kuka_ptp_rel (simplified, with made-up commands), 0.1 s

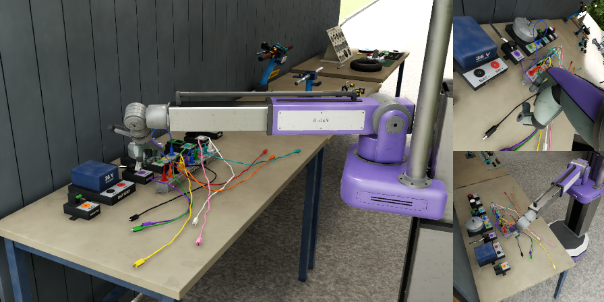R joints -18 89 273 -29 -94 103, 798 147 147, 3 13 -99, 8 -99 -13, 11, tips 17 26 104, 17 69 105, 6 36 87, -9 31 79, -18 32 70. Torso joints 693. Base. Camera 88 1493 805, 28 -89 -37, -95 -30 1

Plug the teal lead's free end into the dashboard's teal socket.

PTP_REL {A1 1.22, A2 -0.19, A3 -15.8, A4 -0.07, A5 0.76, A6 -0.98}
GRIP(11.0)
